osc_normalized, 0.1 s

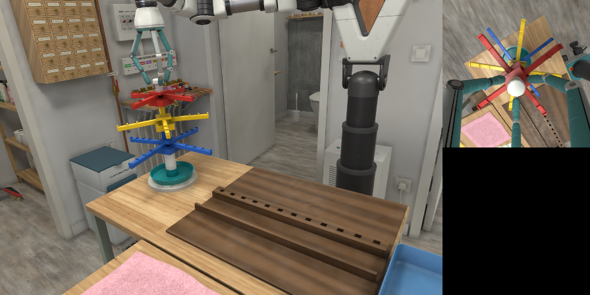R 529 -468 1195, 0 0 -100, -51 86 0, 46, tips 0 -30 199, 26 15 199, -26 15 200. Base. Camera 1140 268 1339, -71 -59 -38, -61 79 -7

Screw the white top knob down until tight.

[0.003, -0.002, -0.002, 0.001, 0.001, 0.350, 0.47, 0.000, 0.000, 0.000, 0.000, 0.000, 0.000, 0.000, 0.000, 0.000, 0.000, 0.000, 0.000]
